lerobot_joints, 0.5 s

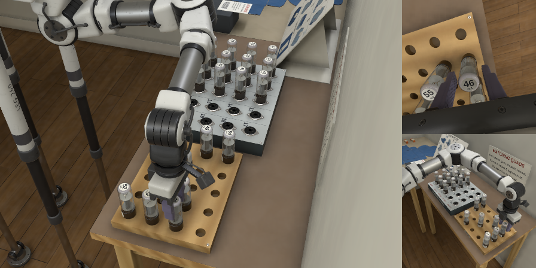R joints -7 102 96 95 80 82 98, 653 -350 96, 2 -1 -100, -8 -100 1, 42. Torso joints 612. Base. Camera 879 -885 861, -21 69 -69, 96 28 -1
{"j1.pos": -7.0, "j2.pos": 101.9, "j3.pos": 96.1, "j4.pos": 95.2, "j5.pos": 79.6, "j6.pos": 82.4, "j7.pos": 97.6, "grip.pos": 39, "t1.pos": 611.7, "forward.pos": 0.0, "left.pos": 0.0, "turn_left.pos": 0.0}

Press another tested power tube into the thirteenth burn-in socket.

{"j1.pos": -6.7, "j2.pos": 100.3, "j3.pos": 97.9, "j4.pos": 95.4, "j5.pos": 81.4, "j6.pos": 80.8, "j7.pos": 97.2, "grip.pos": 21, "t1.pos": 611.8, "forward.pos": 0.0, "left.pos": -0.1, "turn_left.pos": 0.0}
